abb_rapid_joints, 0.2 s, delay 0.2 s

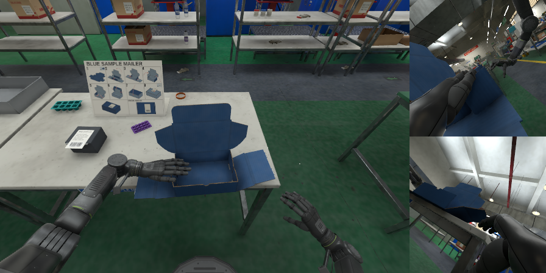R joints -5 16 28 52 125 -88 -125, 335 -325 749, 67 60 -44, 33 29 90, 96, tips 18 -11 123, 21 106 124, 4 107 125, -13 107 121, -29 106 101. L joints 26 27 -27 61 111 -81 -95, 421 131 806, -7 -61 -79, -5 79 -61, 27, tips 51 -105 74, 27 -144 97, 4 -150 106, -17 -144 97, -40 -122 86. Torso joints 354. Base. Head 0 46. Camera 70 -1 1447, 69 0 -72, 0 -100 0
T_ROB_R: MoveAbsJ [-5.4,16.4,27.6,52.2,125.3,-88.3,-124.5], vmax, fine, tool0;
T_ROB_R: g_MoveTo 96.0;
T_ROB_R: Set_thumb [17.6,-11.2,123.5];
T_ROB_R: Set_index [21.3,105.6,123.8];
T_ROB_R: Set_middle [4.5,106.7,124.8];
T_ROB_R: Set_ring [-12.5,106.9,121.2];
T_ROB_R: Set_little [-29.0,106.2,100.8];
T_ROB_L: MoveAbsJ [25.8,26.9,-26.9,61.4,111.1,-80.5,-95.0], vmax, fine, tool0;
T_ROB_L: g_MoveTo 26.6;
T_ROB_L: Set_thumb [50.7,-105.2,74.3];
T_ROB_L: Set_index [26.5,-143.6,96.8];
T_ROB_L: Set_middle [4.4,-150.1,106.3];
T_ROB_L: Set_ring [-17.4,-144.3,97.4];
T_ROB_L: Set_little [-40.0,-122.2,85.7];
Set_torso [353.6];
Set_base [0.0,0.0,0.0];
Set_head [-0.1,46.0];

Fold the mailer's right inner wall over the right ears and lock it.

T_ROB_R: MoveAbsJ [0.3,19.0,23.8,50.3,122.2,-88.7,-121.1], vmax, fine, tool0;
T_ROB_R: Set_thumb [15.5,-9.8,124.2];
T_ROB_R: Set_index [21.3,102.7,125.0];
T_ROB_R: Set_middle [4.5,103.3,125.0];
T_ROB_R: Set_ring [-12.5,104.9,121.2];
T_ROB_R: Set_little [-28.0,104.2,102.8];
T_ROB_L: MoveAbsJ [26.0,26.3,-27.6,59.3,110.0,-80.4,-95.6], vmax, fine, tool0;
T_ROB_L: g_MoveTo 29.1;
T_ROB_L: Set_thumb [46.7,-103.2,80.3];
T_ROB_L: Set_index [26.6,-143.1,97.0];
T_ROB_L: Set_middle [4.4,-153.1,102.2];
T_ROB_L: Set_ring [-17.4,-144.4,97.3];
T_ROB_L: Set_little [-40.7,-119.0,89.1];
Set_base [-0.2,0.0,0.0];
